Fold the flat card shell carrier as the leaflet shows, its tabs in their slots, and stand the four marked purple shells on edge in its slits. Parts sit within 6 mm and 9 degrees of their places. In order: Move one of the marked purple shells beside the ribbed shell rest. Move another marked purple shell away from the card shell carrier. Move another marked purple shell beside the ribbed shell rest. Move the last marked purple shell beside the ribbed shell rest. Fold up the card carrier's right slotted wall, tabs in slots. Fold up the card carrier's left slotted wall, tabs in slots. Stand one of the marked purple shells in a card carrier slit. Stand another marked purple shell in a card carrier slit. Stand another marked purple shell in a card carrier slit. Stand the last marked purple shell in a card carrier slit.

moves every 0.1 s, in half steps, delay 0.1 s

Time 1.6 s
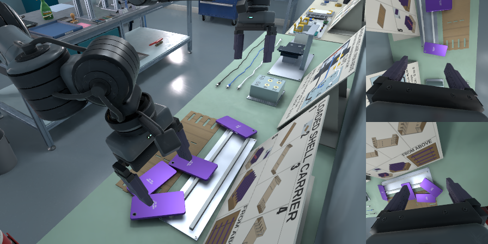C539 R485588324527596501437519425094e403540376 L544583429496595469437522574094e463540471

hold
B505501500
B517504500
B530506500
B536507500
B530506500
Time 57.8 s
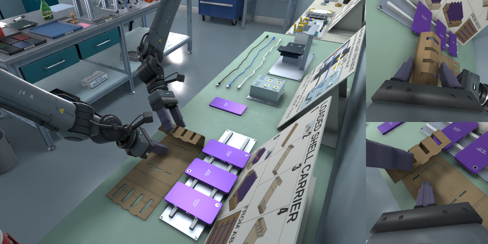C539 R476642396565569532545499411000e392536345 L486631409538559429454446430066e490540504

L503496509483500511500
L500500506491500505500
hold
hold
hold
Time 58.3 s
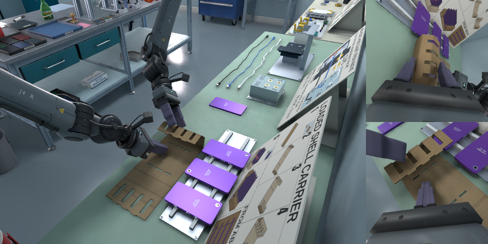C539 R476642396565569532545499411000e392536345 L487630411534553422459434437059e490539508

hold
hold
L497502500
L496502498
hold
hold
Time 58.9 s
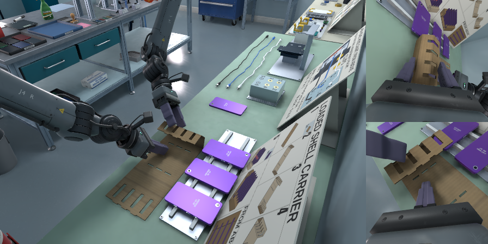C539 R476642396565569532545499411000e392536345 L487630411534553422458434437059e490539508

L497502500
hold
L497502500503500500496
L497504500510500493500
L497508500517500489500
L497510497520500487506
L496512496520500487490
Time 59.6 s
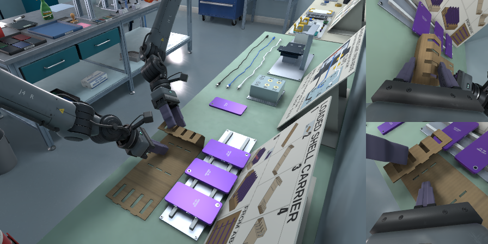C539 R476642396565569532545499411000e392536345 L486631410537557426456441432059e490539507

L496512496517500489500
L496514496516500491497
L497516497514500492500
L497516500513500493495
L499516501513500491496
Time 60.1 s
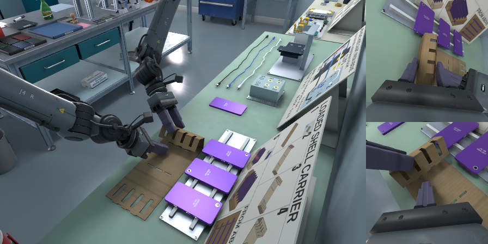C539 R476642396565569532545499411000e392536346 L486634410543564437450458424047e489541502

L496516498515500489492
L497512500519500488493
L499508501522500488500e498502474
L500504503514500492500
hold
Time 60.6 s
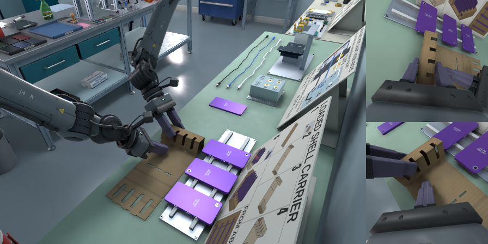C539 R476642396565569532545499411000e392536345 L486637410550568447447477419043e487542496

hold
hold
hold
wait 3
L500500503
hold
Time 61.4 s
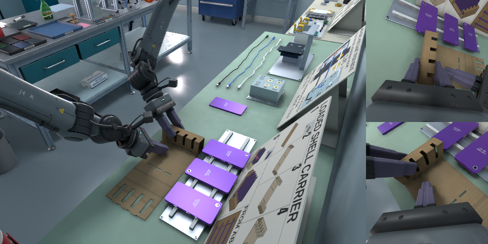C539 R476642396565569532545499411000e392536345 L486637410551569449446479418039e487542496

hold
hold
L499500499501500499500
L496500496503500497500
hold
hold
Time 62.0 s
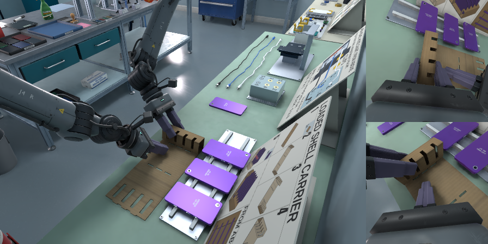C539 R476642396565569532545499411000e392536345 L486637410552569449446480418039e486542495

hold
L500500503501500499500
L501502504506500497500
L499502501509500495500
L496502496512500492500
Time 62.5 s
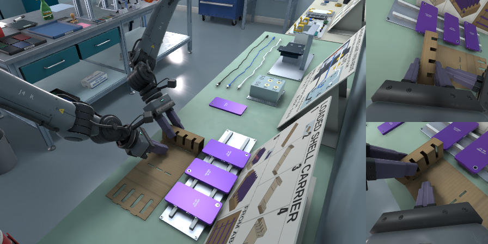C539 R476642396565569532545499411000e392536345 L486637410553569451446483418039e486542495

L495502494514500492500
L496502496514500492500
L497502497512500492500
L497502497507500496500
hold
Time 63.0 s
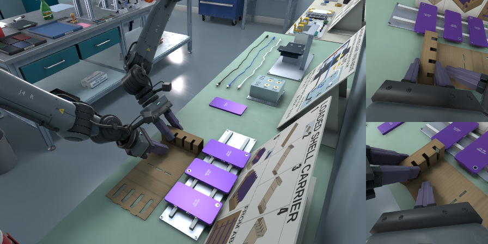C539 R476642396565569532545499411000e392536345 L485638409558570459445497417039e484543489

hold
hold
L499504499503500497492
L499506499506500497500
hold
hold
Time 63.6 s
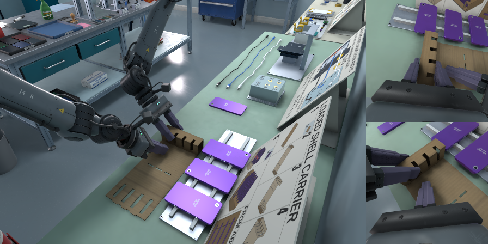C539 R476642396565569532545499411000e392536345 L485638409559570460445499417040e483543489

hold
L497504500501500499514
L497504500501500499507
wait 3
L499500501
hold
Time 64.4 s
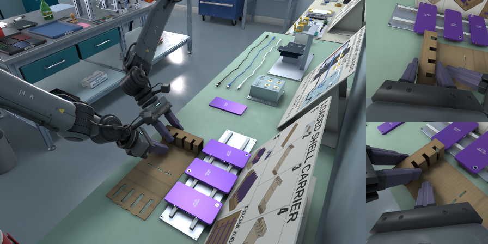C539 R476642396565569532545499411000e392536345 L485638408559570460445499417046e483543488

hold
hold
R490504501 L499502501500500500488
R490488501 L500500503
R496468498500500503500 L499500501
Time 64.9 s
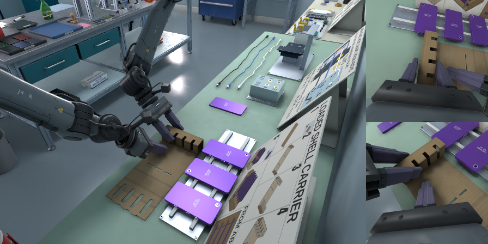C539 R475642396564570532545499411000e392535345 L485638408559570461445500417046e483543488

R497454491504504502500
R488452475511516500500
R473460459518530499540 L499502501503500500500
R464476446526538498540 L500502503
R463490436528544498540 L503502506501500499493
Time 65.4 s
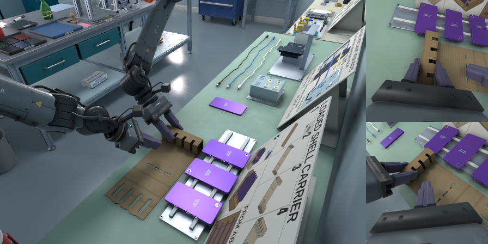C539 R471631389568568528530509405000e384530337 L485638408559571461445500417040e483543488

R461496435528546498540 L504502510500500500504
R460498436530546497532 L508500514
R460500433530546497500 L511500515497500503500
R460500433528546498500 L511500515496500504500
R461498435526546498500 L511500515493500504500
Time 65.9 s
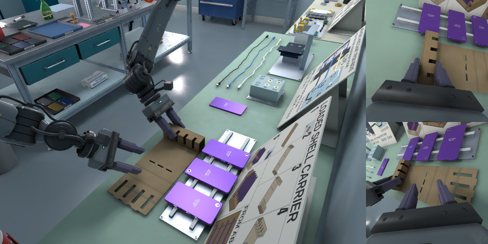C539 R460630371578560514489536407050e367528337 L487638412558571460445498417040e485543491

R461498438526544498500 L509500513493500504500
R467500446523538498500 L507500510496500504500
R472500455518530499500 L505500506496500504500
R480498467514524498500
R485498475510518499500 L500500503499500501500
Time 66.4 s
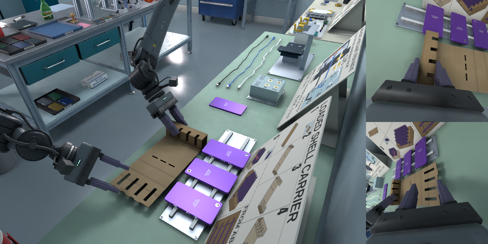C539 R451629356581558498459555427050e357527338 L489638414556570456445491417040e488541495

R491502487506510500500 L499500501
hold
hold
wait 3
L501500499
L500500497
